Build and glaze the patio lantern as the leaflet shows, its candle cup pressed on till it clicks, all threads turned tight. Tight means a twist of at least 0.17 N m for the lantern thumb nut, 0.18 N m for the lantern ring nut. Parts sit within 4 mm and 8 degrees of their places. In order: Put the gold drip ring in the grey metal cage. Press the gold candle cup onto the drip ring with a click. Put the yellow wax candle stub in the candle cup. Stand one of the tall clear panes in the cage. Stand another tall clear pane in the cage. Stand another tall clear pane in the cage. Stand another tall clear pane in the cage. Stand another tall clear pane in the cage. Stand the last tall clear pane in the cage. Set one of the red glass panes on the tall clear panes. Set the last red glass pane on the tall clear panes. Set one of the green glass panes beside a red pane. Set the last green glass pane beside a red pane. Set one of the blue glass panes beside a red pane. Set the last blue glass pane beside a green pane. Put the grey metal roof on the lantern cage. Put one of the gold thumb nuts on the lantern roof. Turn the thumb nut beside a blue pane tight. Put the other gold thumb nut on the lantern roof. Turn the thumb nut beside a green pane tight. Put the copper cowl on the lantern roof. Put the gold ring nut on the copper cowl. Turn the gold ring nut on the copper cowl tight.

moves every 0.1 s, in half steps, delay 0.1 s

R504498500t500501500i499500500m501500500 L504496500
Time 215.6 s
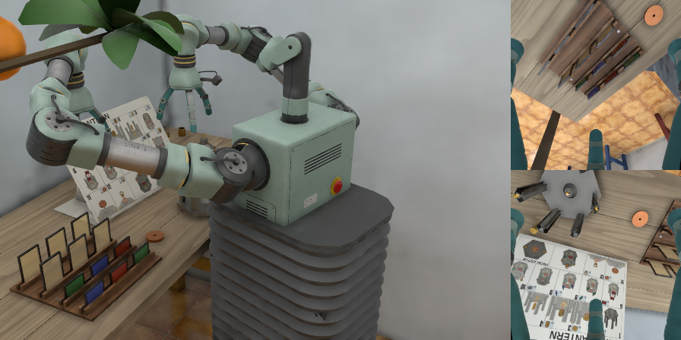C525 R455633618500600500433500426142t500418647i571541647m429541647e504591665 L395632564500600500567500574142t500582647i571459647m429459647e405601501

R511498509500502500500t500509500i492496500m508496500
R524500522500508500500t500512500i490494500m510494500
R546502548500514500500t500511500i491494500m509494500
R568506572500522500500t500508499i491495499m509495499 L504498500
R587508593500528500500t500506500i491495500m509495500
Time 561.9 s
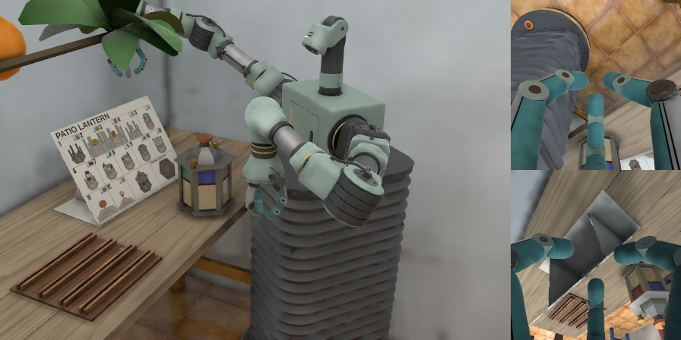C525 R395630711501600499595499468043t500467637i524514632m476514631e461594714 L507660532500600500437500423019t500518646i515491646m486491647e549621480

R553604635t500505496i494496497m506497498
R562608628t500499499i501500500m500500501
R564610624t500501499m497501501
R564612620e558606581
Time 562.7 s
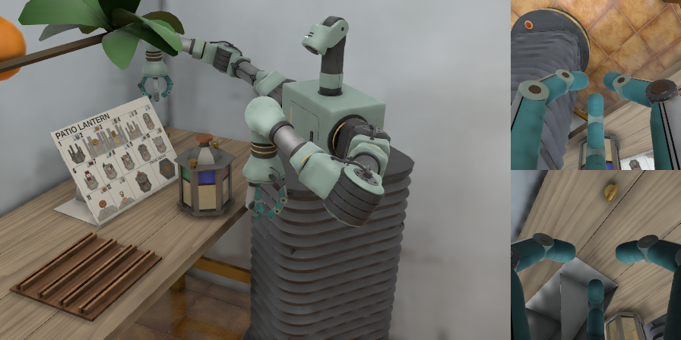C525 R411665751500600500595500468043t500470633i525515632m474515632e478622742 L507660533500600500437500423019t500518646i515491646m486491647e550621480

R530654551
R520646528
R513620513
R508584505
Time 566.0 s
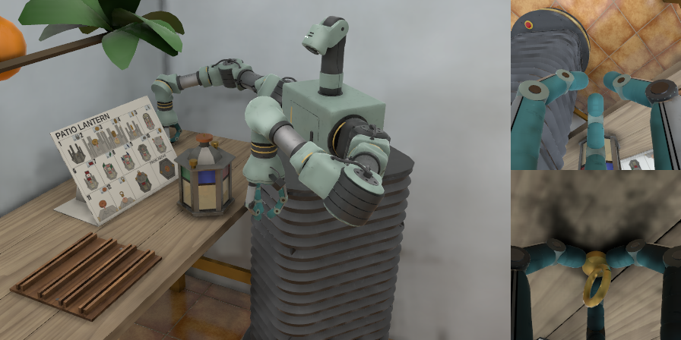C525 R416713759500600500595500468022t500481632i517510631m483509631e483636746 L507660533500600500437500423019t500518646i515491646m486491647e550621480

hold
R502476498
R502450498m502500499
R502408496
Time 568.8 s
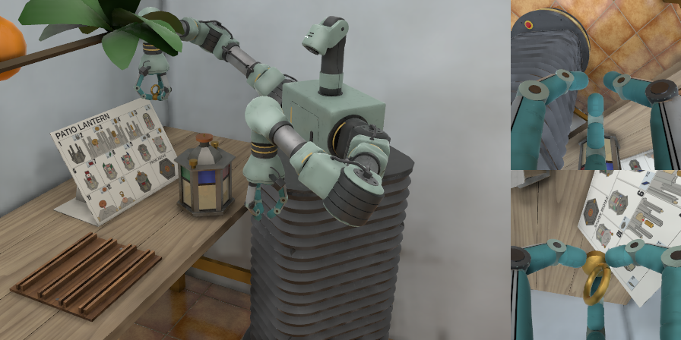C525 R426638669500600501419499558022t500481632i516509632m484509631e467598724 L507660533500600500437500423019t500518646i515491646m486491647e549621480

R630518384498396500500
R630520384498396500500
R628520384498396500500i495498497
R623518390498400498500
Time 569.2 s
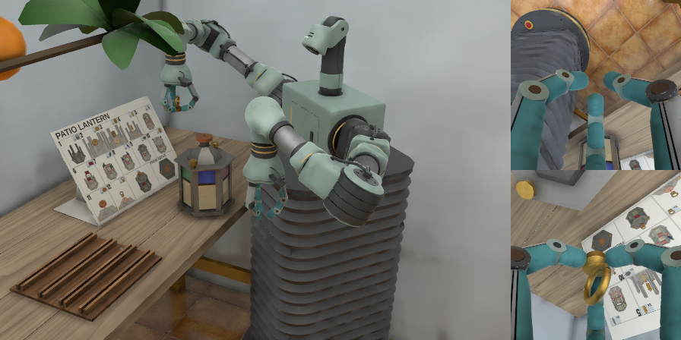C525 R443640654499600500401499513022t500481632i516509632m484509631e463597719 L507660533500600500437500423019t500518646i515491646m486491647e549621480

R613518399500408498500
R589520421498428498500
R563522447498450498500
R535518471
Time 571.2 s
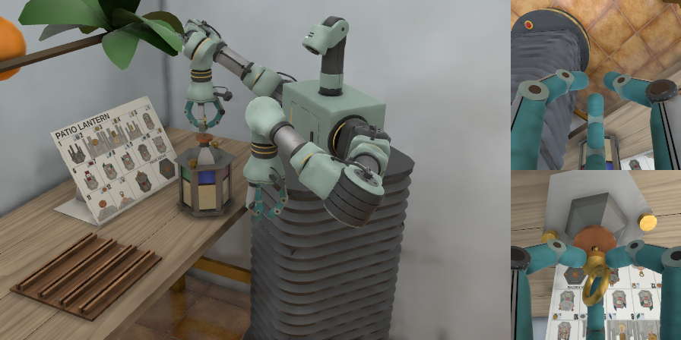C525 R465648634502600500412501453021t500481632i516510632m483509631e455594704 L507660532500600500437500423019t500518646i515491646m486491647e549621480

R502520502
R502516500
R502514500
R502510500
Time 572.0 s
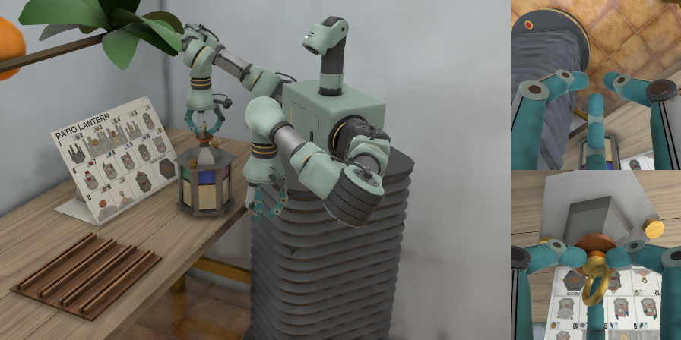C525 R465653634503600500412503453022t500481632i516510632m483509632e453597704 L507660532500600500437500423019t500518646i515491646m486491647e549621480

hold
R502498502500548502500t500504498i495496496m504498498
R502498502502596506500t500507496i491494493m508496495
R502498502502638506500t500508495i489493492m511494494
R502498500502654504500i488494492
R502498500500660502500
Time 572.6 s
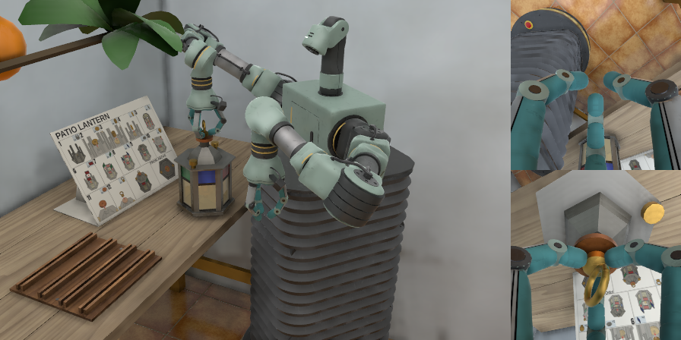C525 R465653634501600500401501487020t500482631i516509631m485510631e453597703 L507660532500600500437500423019t500518646i515491646m486491647e549621480

R502498500500662502500m509494494
R502498502500662500500e498504498
R502498502500662500500
R502498502500662500500
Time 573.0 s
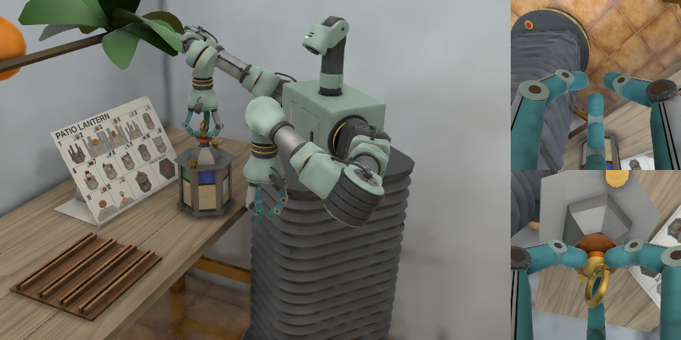C525 R465653634500600500425500566020t500482631i516509631m485510631e452598703 L507660532500600500437500423019t500518646i515491646m486491647e549621480

R502498502500662500500
R502498502500662500500
R502498502500662500500
R502498502500662500500e496504496
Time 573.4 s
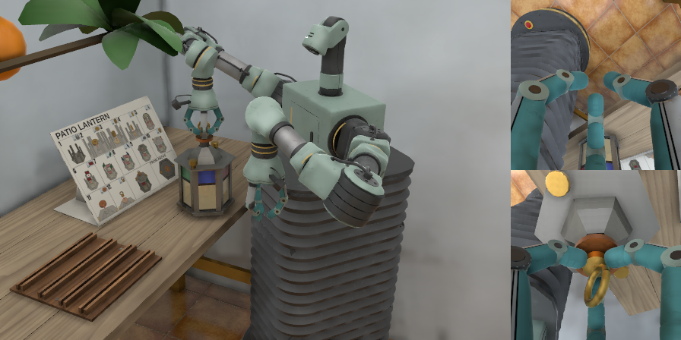C525 R465653634500600500501500600020t500482631i516509631m485510632e452599703 L507660532500600500437500423019t500518646i515491646m486491647e549621480

R502498502500662500500
R502498502500660500500
R502498502500660500500
R502498502500662500500
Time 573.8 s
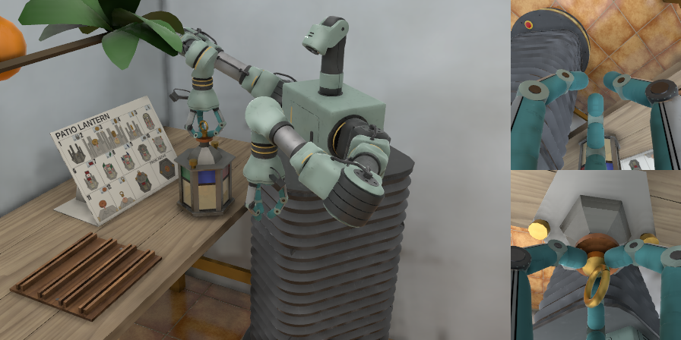C525 R465653634500600500576500565020t500482631i516509631m484509632e451600703 L507660532500600500437500423019t500518646i515491646m486491647e549621480

R502498502500662500500
R502498502500662500500e494510496
R502498502500662500500t500507496i488495492m509493493
R502498502500662498500
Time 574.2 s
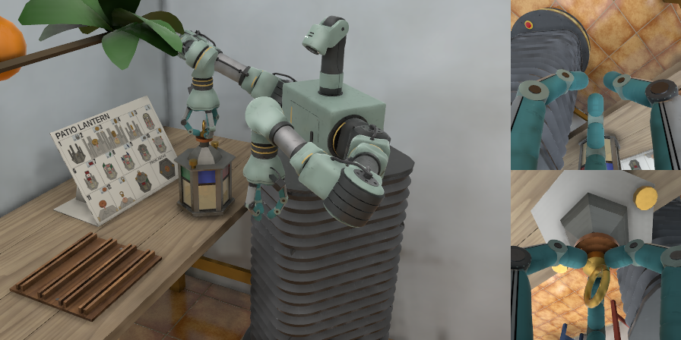C525 R465653634500600500599500485020t500482631i516509631m484509632e450602703 L507660532500600500437500423019t500518646i515491646m486491647e549621480

R502498500500662498500e494508496
R502498500500662498500
R502498500500654500500t500505497i491496495m508495495
R502496500500614500500t500502499i497498498m503498498
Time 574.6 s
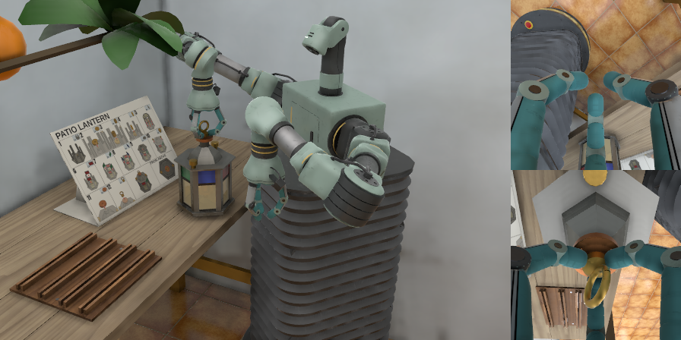C525 R465654634500600500553500415020t500482631i515509631m484509631e450603702 L507660532500600500437500423019t500518646i515491646m486491647e549621480

R502496500500560500500t500499500i501500500m499500500
R502496502500482500500t500498500i502501500m498501500
R502496502500418500500t500497500i502502500m497502500
R502496502500372500500
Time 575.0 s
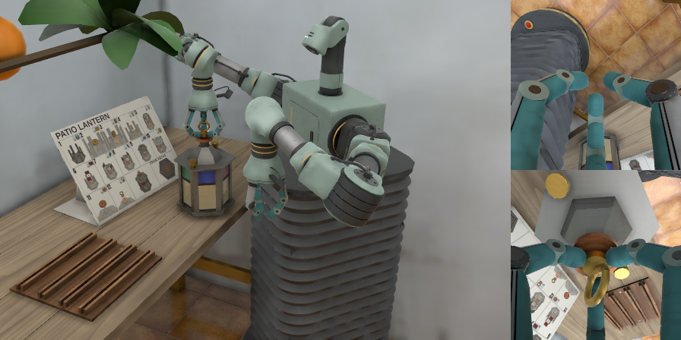C525 R465653634500600500509500400023t500481632i517509632m483510632e449604702 L507660532500600500437500423019t500518646i515491646m486491647e549621480

R502496500500352500500
R502496500500346500500t500499500i501501500e506486502
R502496500498344500500t500498501i501501501m499501501
R502498502500344500500i502501501
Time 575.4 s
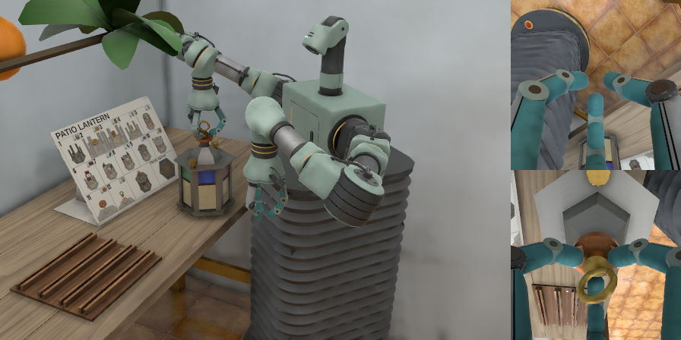C525 R465653634500600500573500432028t500478631i519511631m481511632e450603702 L507660532500600500437500423019t500518646i515491646m486491647e549621480

R502498502500344500500
R502498502500344500500m499500500
R502498500500342500500
R502498500498342500500
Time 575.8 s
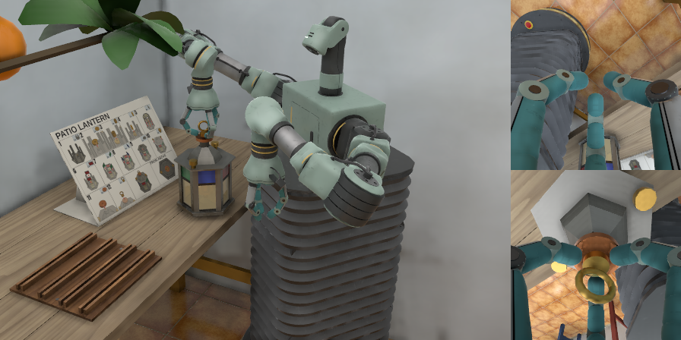C525 R465653634500600500600500508031t500476632i520512632m480512633e451601702 L507660532500600500437500423019t500518646i515491646m486491647e549621480

R502498500498342500500e506490502
R502498502498344500500
R504498502500344500500
R504498502500344500500
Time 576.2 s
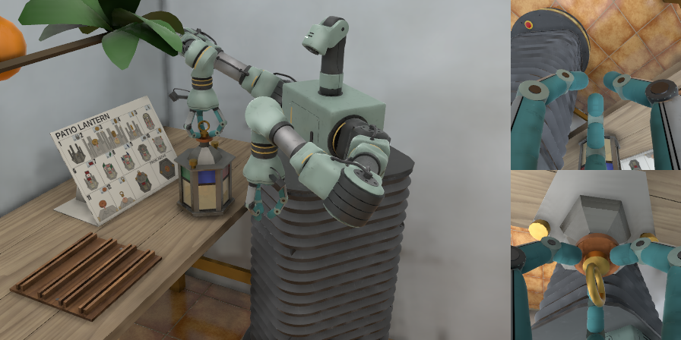C525 R465653634500600500561500579031t500476632i520512632m479512632e451600703 L507660532500600500437500423019t500518646i515491646m486491647e549621480

R502498500500344500500
R502498500500342500500
R502498500500342500500e504490500
R502496502498342500500
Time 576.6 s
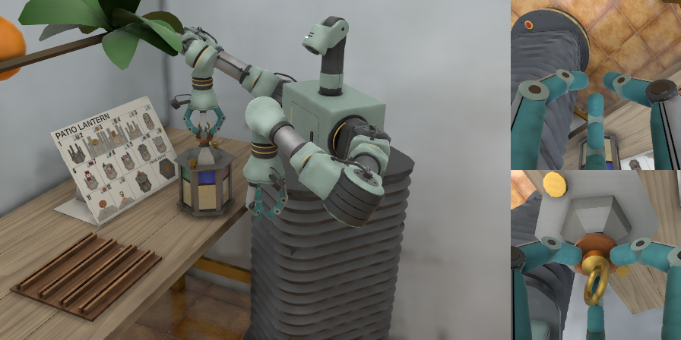C525 R465653634500600500493500600031t500476632i520512632m479512632e452599703 L507660532500600500437500423019t500518646i515491646m486491647e549621480

R502496502498344500500
R502498502498344500500
R502498500500344500500
R502498500500344500500
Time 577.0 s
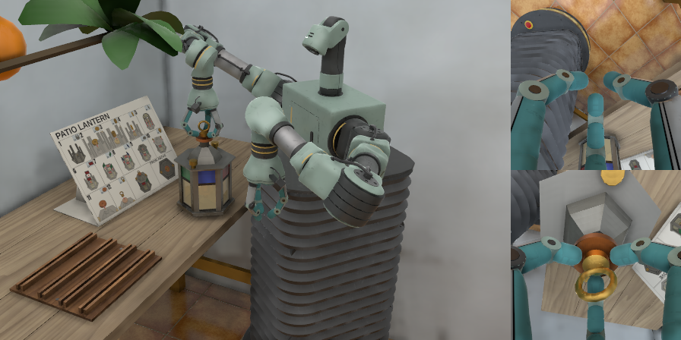C525 R465653634500600500415500553031t500476632i520512632m479512632e453598703 L507660532500600500437500423019t500518646i515491646m486491647e549621480

R502498500500344500500t500504500i497498500m504498500e502492498
R502500500500344500500t500505500i496497500
R502502502500350500500t500505500m504498500
R502502502500388500500t500500499i499499499m501499499
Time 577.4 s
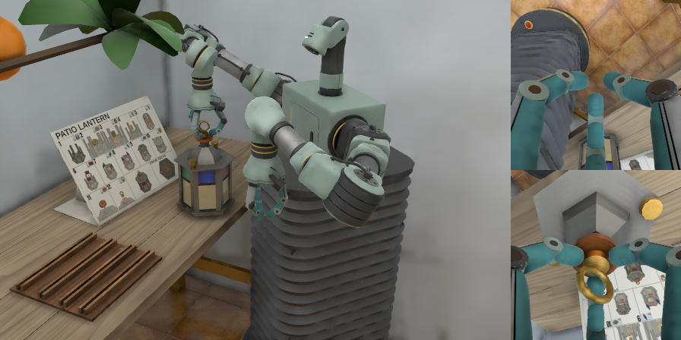C525 R465653634500600500403500474026t500479632i519511632m482511632e453597703 L507660532500600500437500423019t500518646i515491646m486491647e549621480

Rt500503498i495497497m505497497
Rt500506496i491494494m510495494
Rt500505497i492495495m508496495
Rt500505498m508496496
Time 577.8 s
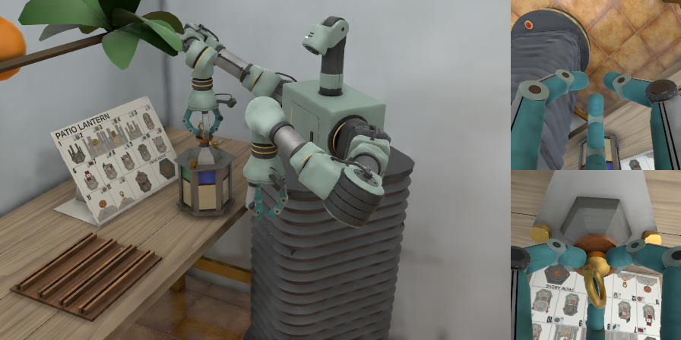C525 R465654634500600500427501432021t500481631i516509632m484509631e453597703 L507660532500600500437500423019t500518646i515491646m486491647e549621480

hold
Rm507497496
hold
R502498500500524502500
R502498500500568502500
R502498502500612502500
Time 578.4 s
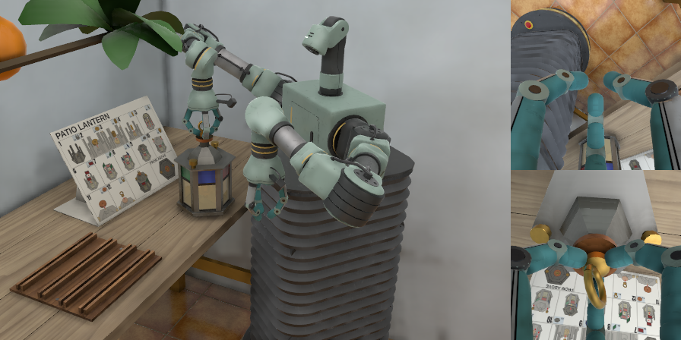C525 R465654634500600500426501433020t500482632i516509631m484509632e453597703 L507660532500600500437500423019t500518646i515491646m486491647e549621480

R502498502498640500500e498506500
R502498502498652500500
R502498500500656500500
R502498500500656500500
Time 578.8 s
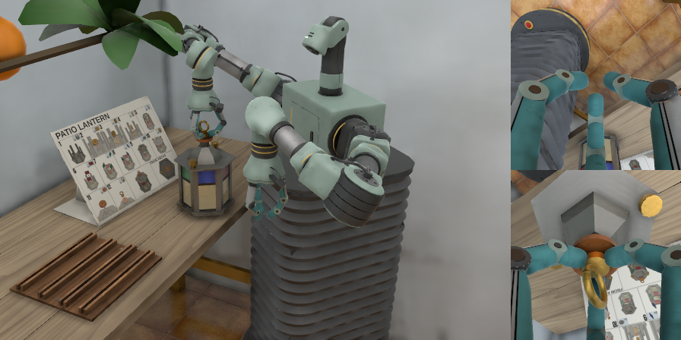C525 R465654634500600500401500490020t500482632i517508631m485509631e453598703 L507660532500600500437500423019t500518646i515491646m486491647e549621480

R502498500500656500500t500506497i491496495m508495495e496504496
R502498502500656500500t500507496i490496494m509494494
R502498502500658500500
R502498502500658500500
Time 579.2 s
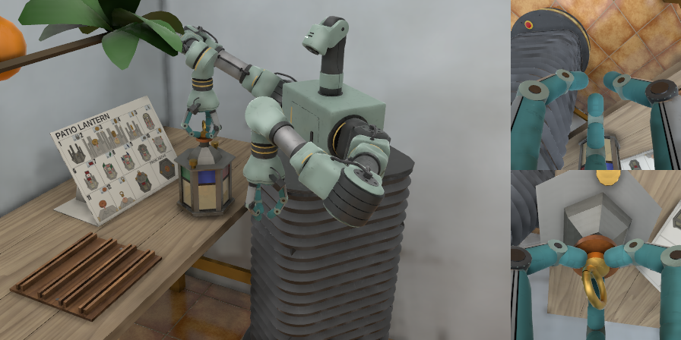C525 R465654634500600500432500574019t500482631i516508631m485509631e452598703 L507660532500600500437500423019t500518646i515491646m486491647e549621480

R502498500500658500500i490496495
R502498500500656500500e496504498
R502498502500656500500
R502498502500656500500
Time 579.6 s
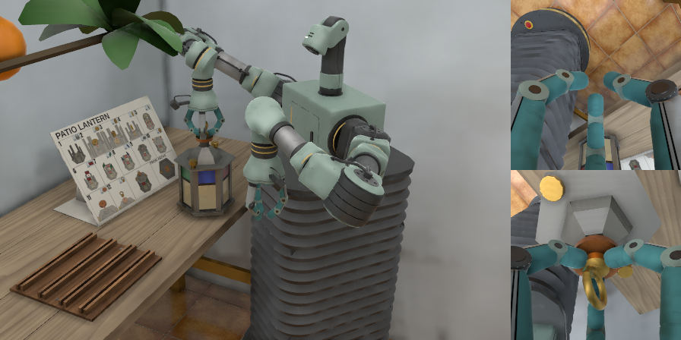C525 R465654634500600500509500600019t500482631i516508631m485509631e452600703 L507660532500600500437500423019t500518646i515491646m486491647e549621480

R502498502500658500500t500506497i491496495m508495495
R502498502500658500500
R502498500500658500500t500505497i492497496
R502498500500656500500
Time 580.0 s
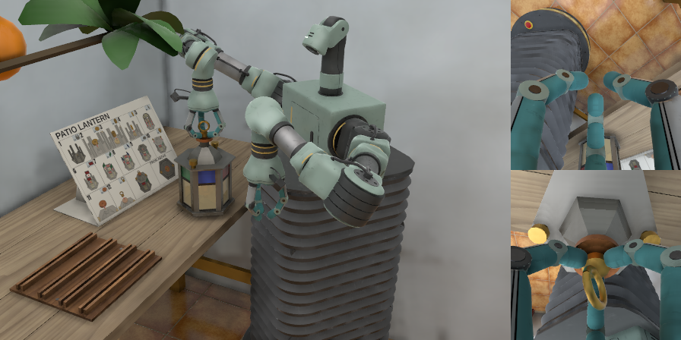C525 R465654634500600500580500560019t500482631i516508631m485509631e451601703 L507660532500600500437500423019t500518646i515491646m486491647e549621480

R502498500500656500500m507495495e496506496
R502498502500656500500
R502498502500658500500
R502498502500658500500
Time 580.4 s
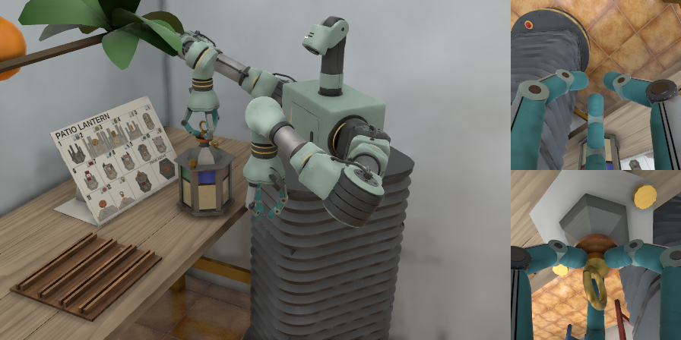C525 R465654634500600500598500482019t500482631i516509631m484509631e450602702 L507660532500600500437500423019t500518646i515491646m486491647e549621480

R502498500500658500500
R502498500500658500500
R502498500500656500500e494508496
R502496502500632500500t500503499i496498498m504498498
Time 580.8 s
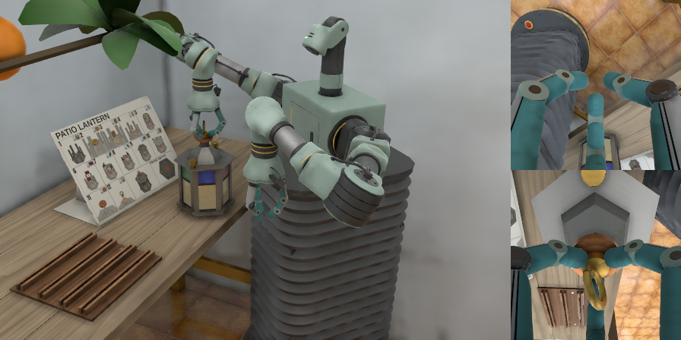C525 R465654634500600500552500415020t500482631i516509631m484509631e449604702 L507660532500600500437500423019t500518646i515491646m486491647e549621480

R502496502500588500500t500501500i499500500m500500501
R502494502500520500500t500498500i501501500m499501500
R502494500500446500500t500497500i502501500m498501500
R502494500500392500500t500496499i503502499m497501499
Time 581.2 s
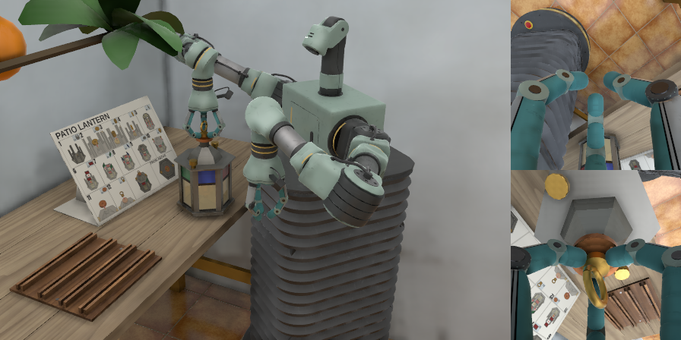C525 R465654634500600500511500401023t500481632i517510632m483510632e449604702 L507660532500600500437500423019t500518646i515491646m486491647e549621480

R502496500500360500500
R502496502500348500500
R502496502500344500500t500499501i501501501
R502496502500344500500t500499501m499501501e506488502
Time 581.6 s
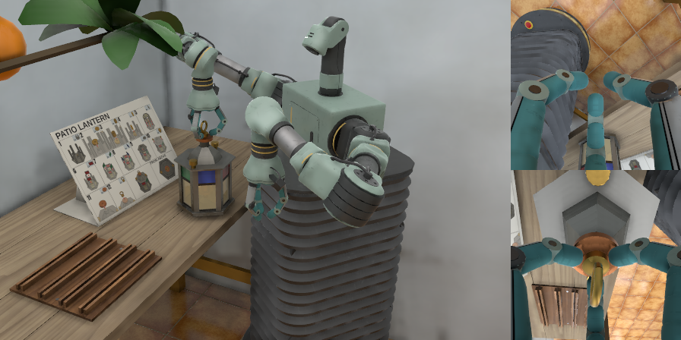C525 R465653634500600500565500424028t500477631i520511631m481511632e450603702 L507660532500600500437500423019t500518646i515491646m486491647e549621480

R502498500500344500500m499501501
R502498500500344500500i501500501
R502498500500342500500
R502498502500342500500
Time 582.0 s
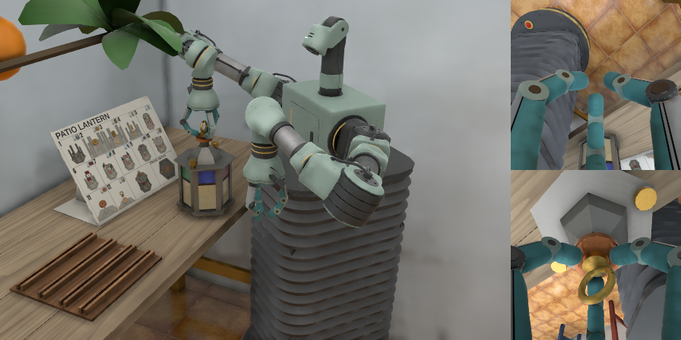C525 R465653634500600500600500497030t500476632i520512632m480511632e451602702 L507660532500600500437500423019t500518646i515491646m486491647e549621480

R502498502498342500500e506490502
R502498502498344500500
R502498502500344500500
R502498500500344500500
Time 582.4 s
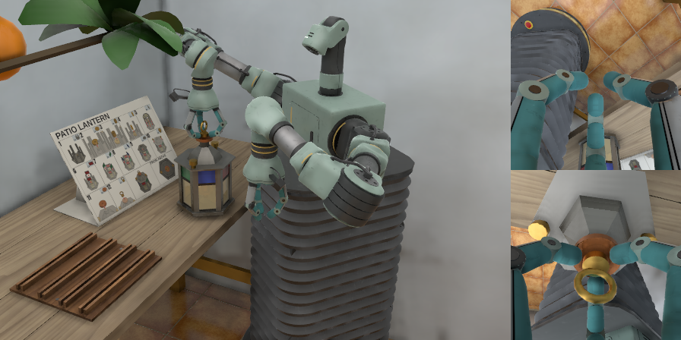C525 R465653634500600500561500579031t500476632i521512633m480511632e451600703 L507660532500600500437500423019t500518646i515491646m486491647e549621480

R502498500500344500500
R502498500500344500500
R502498502500344500500
R502498502500342500500e506490500
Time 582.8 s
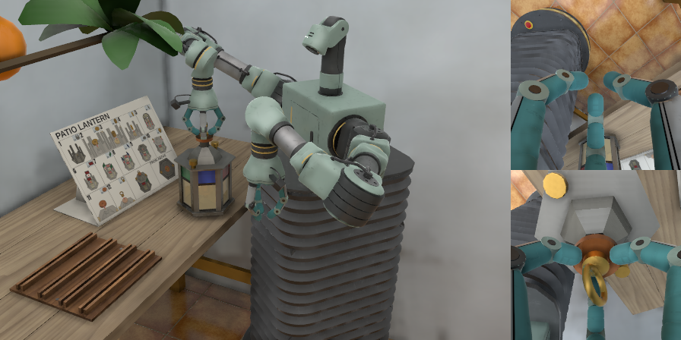C525 R465653634500600500483500599031t500476632i521512633m480511632e452599703 L507660532500600500437500423019t500518646i515491646m486491647e549621480

R502498502500342500500
R502498500500342500500
R502498500500344500500
R502498500500344500500
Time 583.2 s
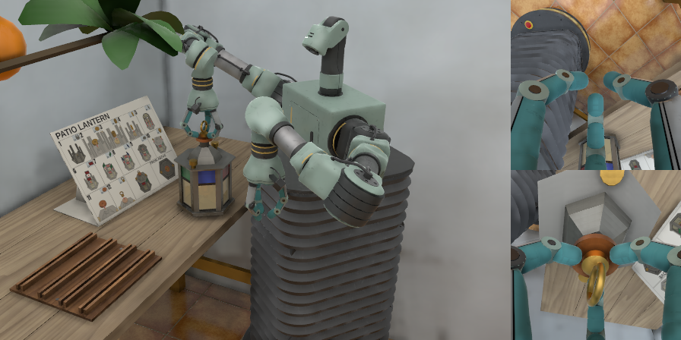C525 R465653634500600500421500562031t500476632i521512633m480511632e453598703 L507660532500600500437500423019t500518646i515491646m486491647e549621480

R502496502500344500500
R504498502500344500500t500505500i495498500m504498500
R504500502500344500500e502494500
R502502500500368500500i495498500m504498500
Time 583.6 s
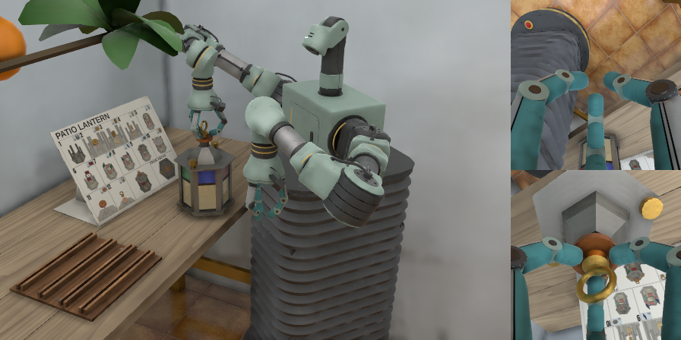C525 R465653634500600500404500474027t500479632i519511633m481511633e453597703 L507660532500600500437500423019t500518646i515491646m486491647e549621480

R502500500500412500500t500500499i498499499m502499499
R502500500t500503498i494496496m506497496
R502498502500484500500t500507496i490493492m510494493
R502498502t500508495i489493491m511494492
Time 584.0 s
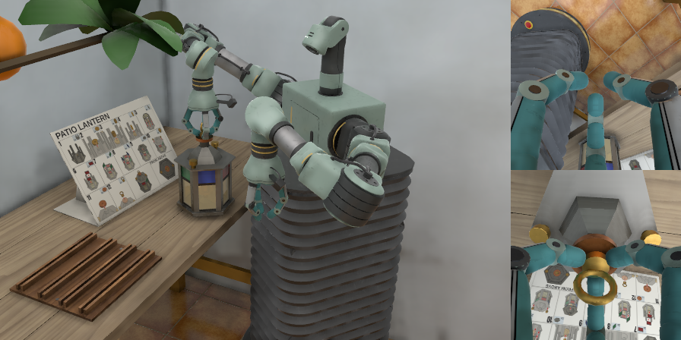C525 R465654634500600500427500432021t500481632i516510632m484509632e453597703 L507660532500600500437500423019t500518646i515491646m486491647e549621480

Rt500507496i490493493
Ri491493493m509495494
R504494502500524500500
R504494502500570500500
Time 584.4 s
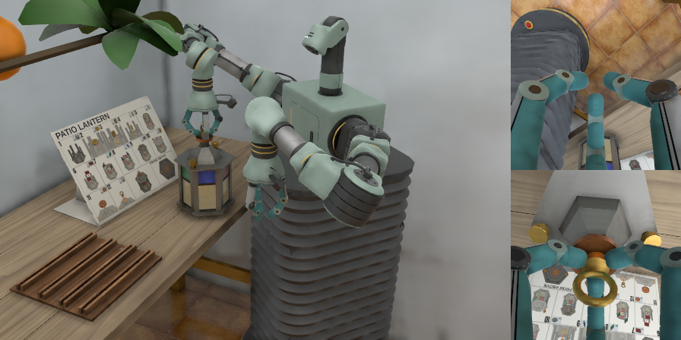C525 R465654634500600500427500431019t500482631i515509631m485509631e453597703 L507660532500600500437500423019t500518646i515491646m486491647e550621480

R504494502500612500500i491493494
R504494502500642500500e498502498
R504494500500652500500
R504494500500656500500i491495494m507494495
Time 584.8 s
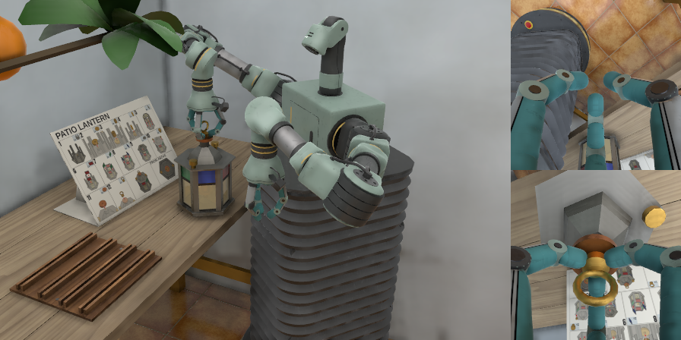C525 R465654634500600500402500480019t500482631i516509632m486510631e453598703 L507660532500600500437500423019t500518646i515491646m486491647e550621480

R504494500500656500500t500506496m506494495
R504494500500656502500t500505497i492495495m506494496
R504494500500656502500e498504498
R502494500500658502500m506494496
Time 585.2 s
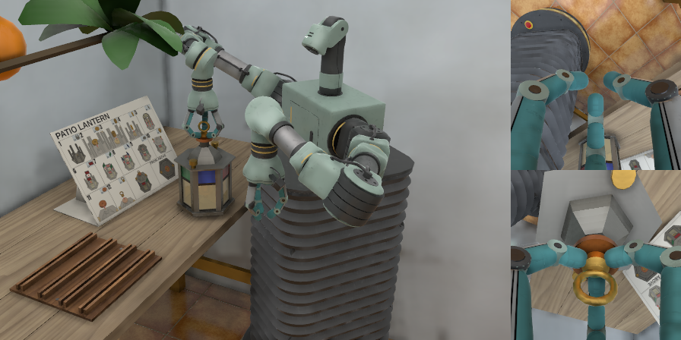C525 R465654634500600500419500558020t500482631i516509632m485509631e452598703 L507660533500600500437500423019t500518646i515491646m486491647e550621480

R502496500500658500500
R502496500500658500500i493496495m505494496
R502496500500656500500t500505497
R502496500500656502500e496504498
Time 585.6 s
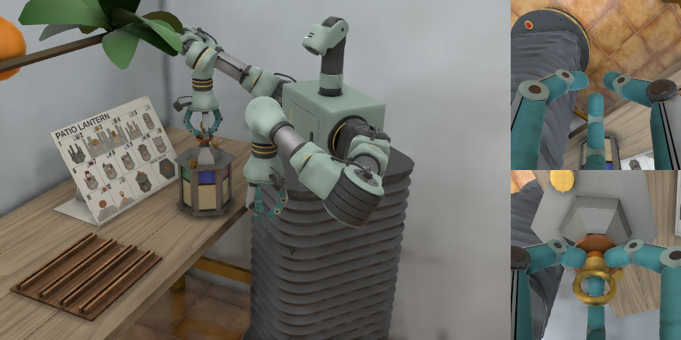C525 R465654634500600500489500599020t500481632i516509632m485509631e452600703 L507660533500600500437500423019t500518646i515491646m486491647e550621480

R502496500500656502500
R502496500500658502500
R502496500500658500500
R502496500500658500500
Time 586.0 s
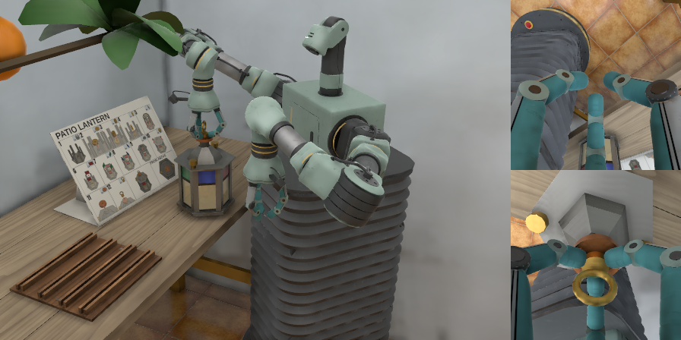C525 R465654634500600500566500575020t500481632i516509632m485509631e451600703 L507660532500600500437500423019t500518646i515491646m486491647e549621480

R502496500500656500500e496504498
R502496502500656500500
R502496502500656500500
R502496502500658500500
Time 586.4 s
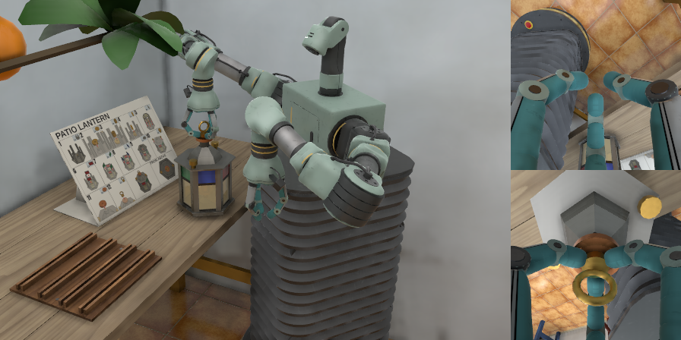C525 R465654634500600500600500502020t500481632i516509632m485509631e451602702 L507660532500600500437500423019t500518646i515491646m486491647e549621480

R502496502500658500500
R502496502500658500500
R502496502500656500500
R502496502500656500500e496506498
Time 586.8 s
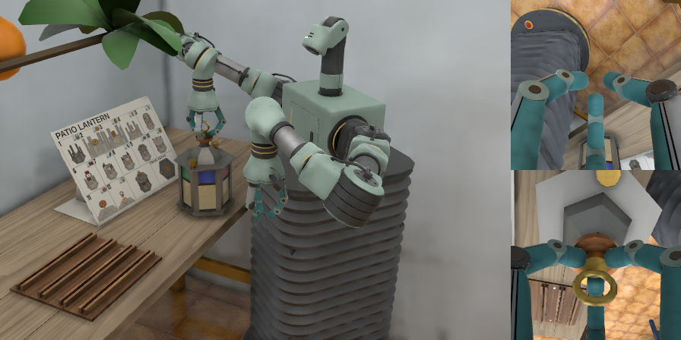C525 R465654634500600500569500427020t500481632i515509632m485509631e450604702 L507660532500600500437500423019t500518646i515491646m486491647e549621480

R502494502500632500500t500503498i497498498m503497498
R502494502500588500500t500501500i499500500m501500500
R502492502500520500500t500498500i501501500m499501500
R504492502500448500500t500497500i502501500m498501500
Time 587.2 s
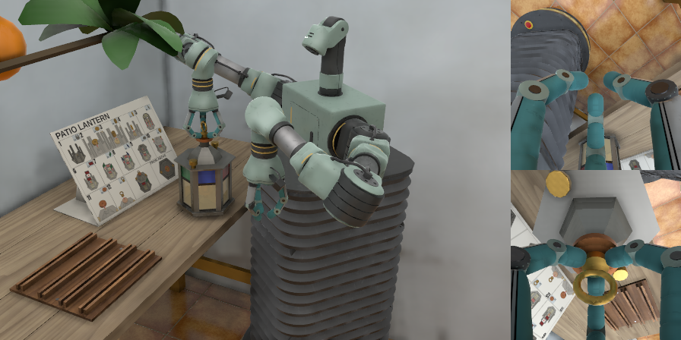C525 R465654634500600500510500400021t500481632i516510633m484510632e449604702 L507660532500600500437500423019t500518646i515491646m486491647e549621480

R504492502500392500500t500496499i503502499m497501499
R502494502500360500500
R502496500500348500500m498501500
R502498500500344500500
